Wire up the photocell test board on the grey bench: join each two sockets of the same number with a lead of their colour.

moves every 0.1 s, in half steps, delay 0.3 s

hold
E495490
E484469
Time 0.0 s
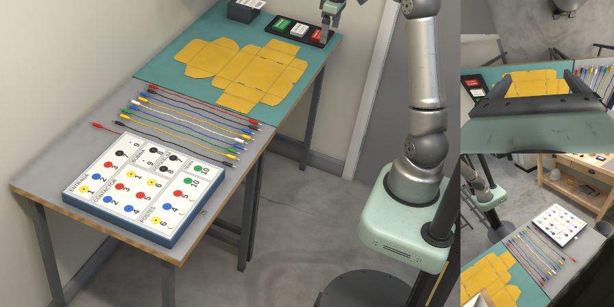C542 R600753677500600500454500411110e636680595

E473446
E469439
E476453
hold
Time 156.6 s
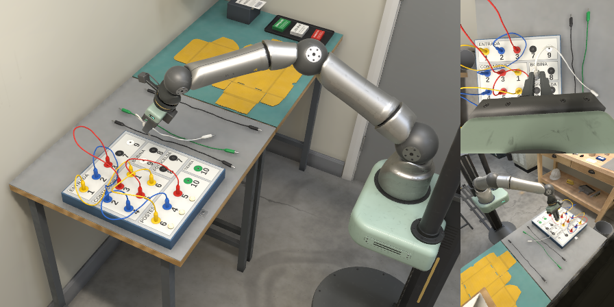C542 R454784582457588520543500590010e568719587

R508560499510500524500
R508548497506500517500
R504538501503500509500
R501530502
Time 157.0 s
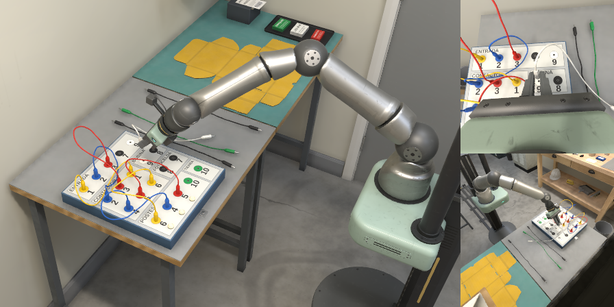C542 R452798581440574529544499590010e567717584

R501524502
R500520500
R500514500
R500512500
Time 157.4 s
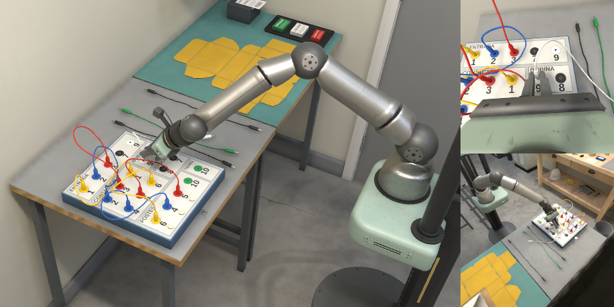C542 R453806581435570531543500590010e566718582

hold
hold
hold
hold
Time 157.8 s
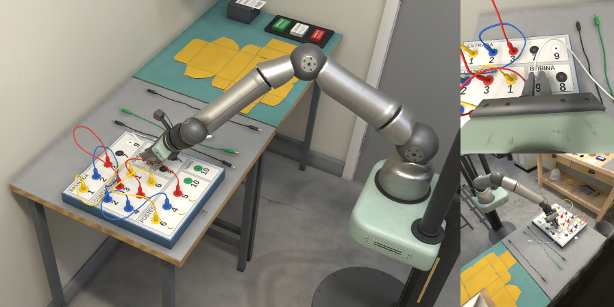C542 R453807581435569531543500590010e565719581

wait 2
R500506500
R500498500
R498494501497500491500
R499488503492502484500
R499492503488502479500
R498498501490500478500
R499508498494498487500
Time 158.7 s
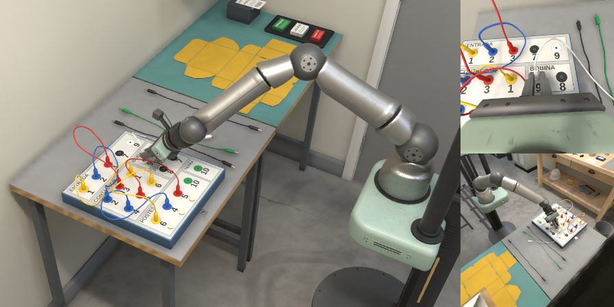C542 R453807581436570531543500590010e565719582

R500512500
R500512500499500498500
R500510500
R500510500
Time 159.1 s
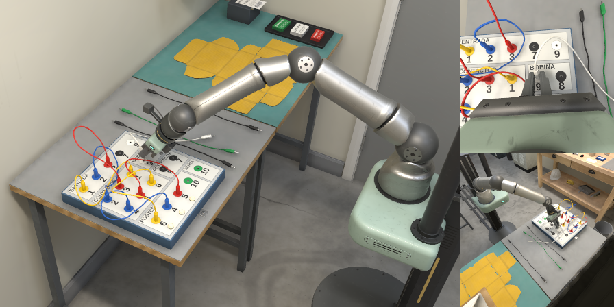C542 R452806581448581525544500590010e564724585

R500510500500500500500
hold
hold
R502520499495500491500
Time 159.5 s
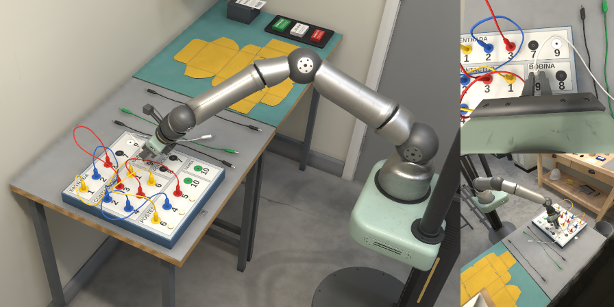C542 R452807581448582525544500590010e564724585

R502532499492500484500
R503540501495500487500
R504548499
R506548498
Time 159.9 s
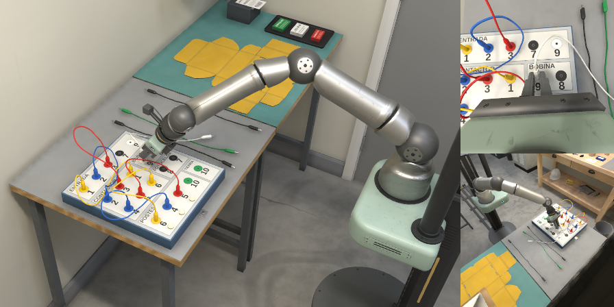C542 R452807581449583524544500590010e564725586

R508546497497500491500
hold
hold
R509524495497500492500
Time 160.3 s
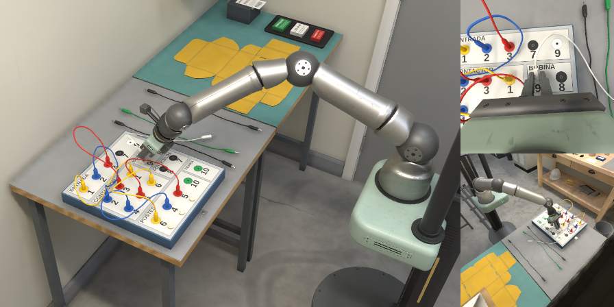C542 R451808582451584524544500590012e563728586

R507514495499500496500
R504498499501498502500
R500484500503496508500
R494480502507492521500
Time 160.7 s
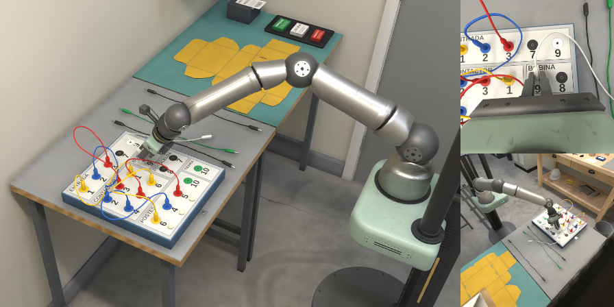C542 R451809582451584523544501590011e563728586

R498490501512490530500
R501498497513488531500
R503498497512486530500e507462466
R506502498512486528500
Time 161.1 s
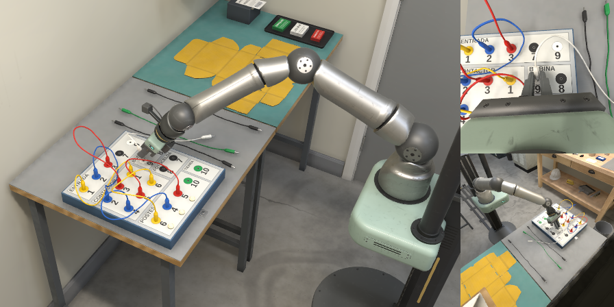C542 R451807582444579524541501591011e565724586

R505502496509488526500
R499502498505492520500
R497502499503496509500
hold
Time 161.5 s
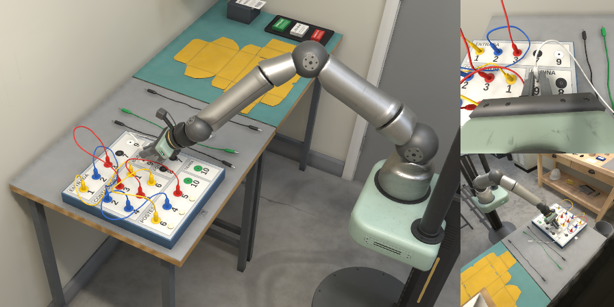C542 R452807582426562524531500595011e567716581

hold
R500502500
hold
R500500500
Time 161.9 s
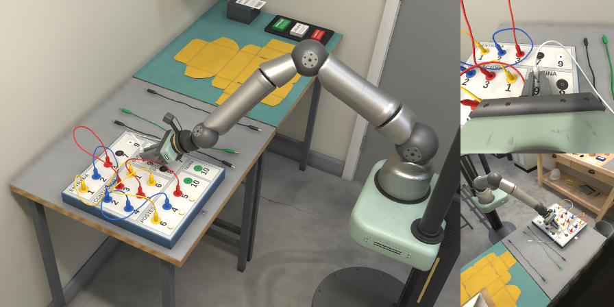C542 R452807582420555523527500596011e567718586

hold
hold
R500502500502500506500
R500504500502500512500
R501508502502500512500
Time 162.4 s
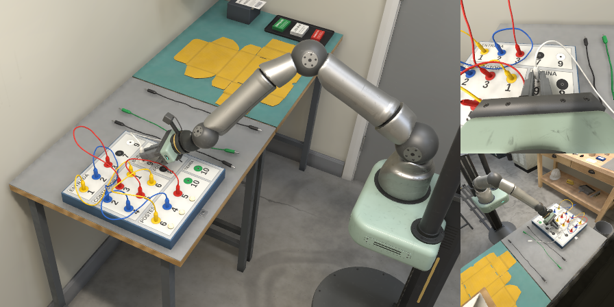C542 R452807582420555523527500596011e567719586

R501512502503500509500
R500514500
R500512500
R500508500
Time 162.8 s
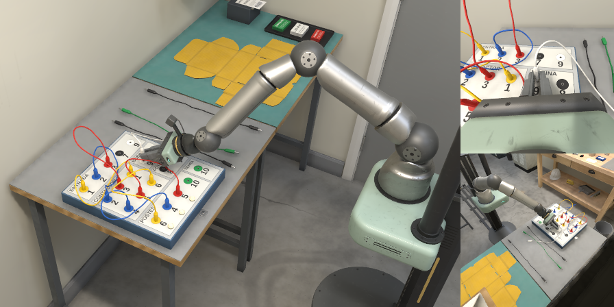C542 R452808582416550524527500596011e567721589

R500508500
hold
hold
R502518499497498497500
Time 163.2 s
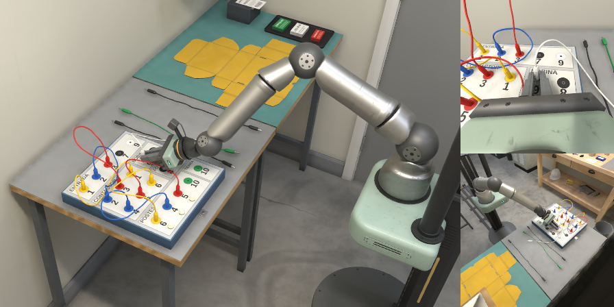C542 R452810582415547524528500596011e567723590

R503528497496498495500
R505534496
R505536496
R505536496
hold
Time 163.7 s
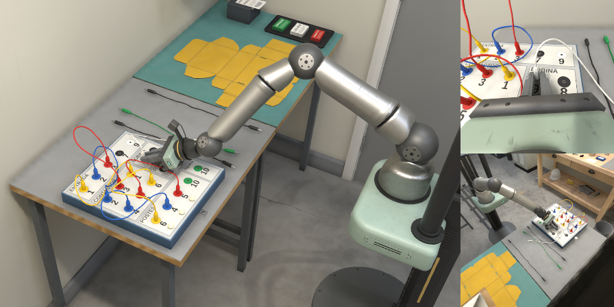C542 R452811582415547523527501596011e566725591

hold
R505538496
R507540495496500489500
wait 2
R507522495
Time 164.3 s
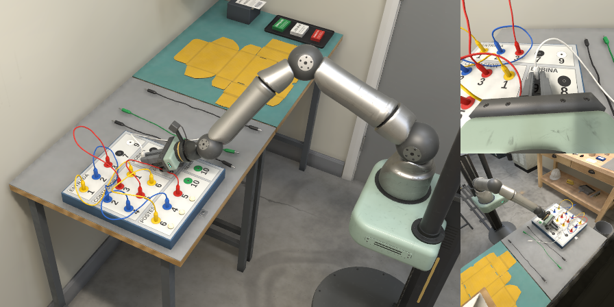C542 R452811582414545524527500596011e566726591

R507506495496498489510
R507502495497498491506
hold
R502500499
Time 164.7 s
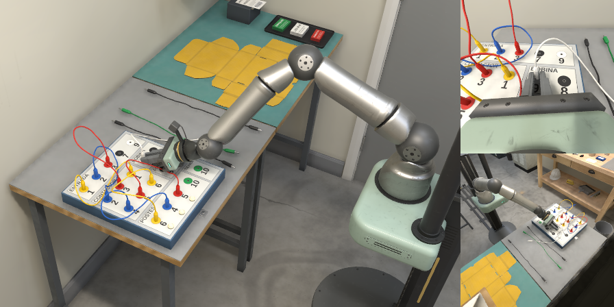C542 R452811582415546524527500596011e566725591

hold
R498492501500500500500
R496484501e501488491
R494478502501500502500e502486489
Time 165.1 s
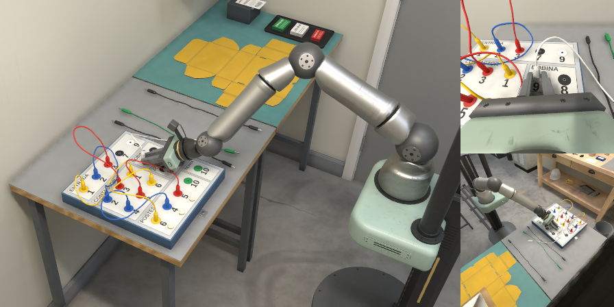C542 R453812581416550523527500596017e567724590

R494476502
R493476505501502502500
R494476502
R494480500501500502500
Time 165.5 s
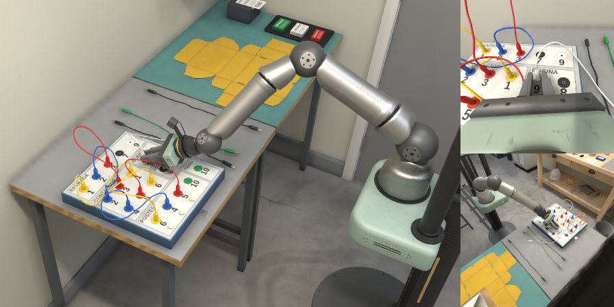C542 R452809581416549523526500596017e567721589

R494480502
R496488501501500502500
hold
hold
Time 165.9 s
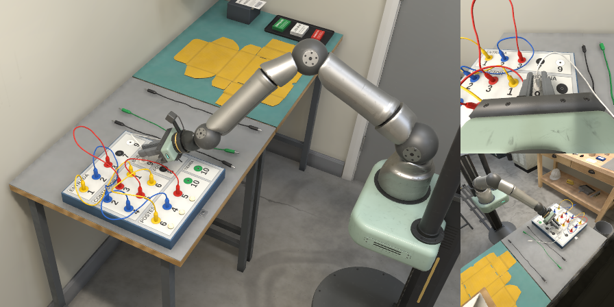C542 R451803582415548524527500596017e568719588

R500502500500500500483
hold
hold
hold
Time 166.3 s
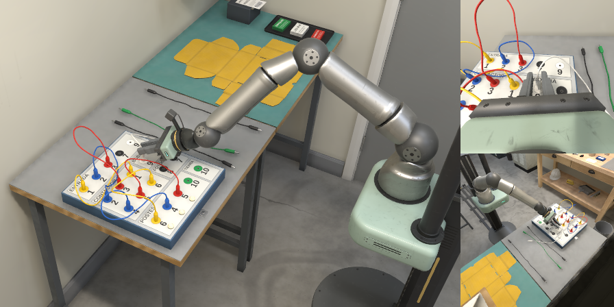C542 R450802582415547524527500596017e568718588

hold
hold
R502508499499500498500
R504516499499500496500
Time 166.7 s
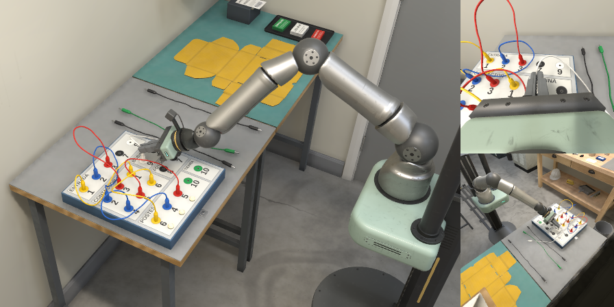C542 R450802582415547524527500596002e568718588

R506522498498500494500
R505530496
R503538497498498494500
R504538499
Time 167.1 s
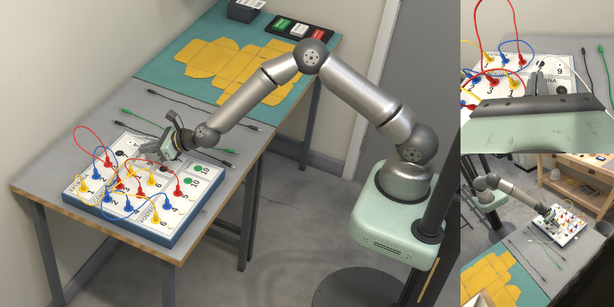C542 R450802582415547524527500596002e568719588

R504538499
R504540499
hold
hold
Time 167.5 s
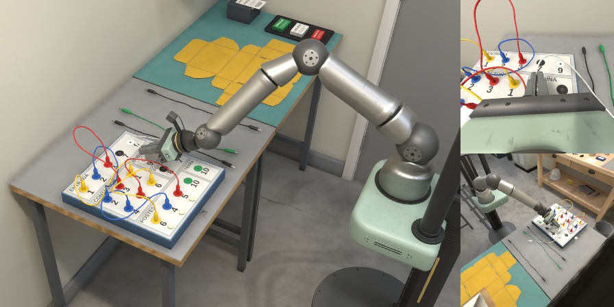C542 R451803582415546524527500596002e568720589

R504520499
R504504499496500489518
R504502499497500492500
R502500499
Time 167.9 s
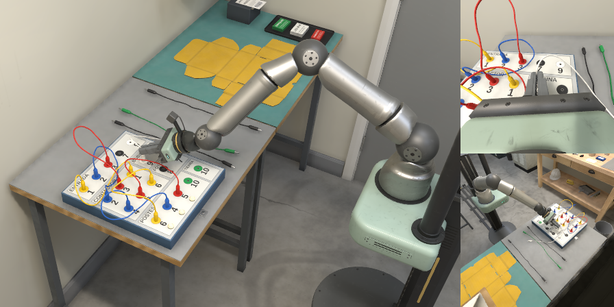C542 R451803582415546524527500596002e568720589

hold
R502498499
R509494497
R520488495
